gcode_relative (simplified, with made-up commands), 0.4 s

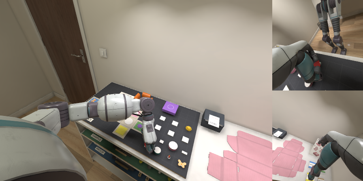R 631 -442 534, 0 0 -100, 100 0 0, 119, tips 21 -14 152, 30 130 154, 6 130 155. L 483 252 21, 0 0 -100, 57 82 0, 13, tips 24 -32 133, 26 -75 136, 8 -54 93. Base. Head 39 37. Camera 141 55 723, 62 51 -60, 63 -77 0

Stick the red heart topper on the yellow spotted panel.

T2 G91 G1 X0.2 Y0.1 Z3.9 A0.0 B0.0 C0.0 S0.0
T2 M100 (thumb) 0.3 -4.6 -1.0
T2 M100 (index) 1.6 5.6 -1.5
T2 M100 (middle) 0.0 0.4 -5.6
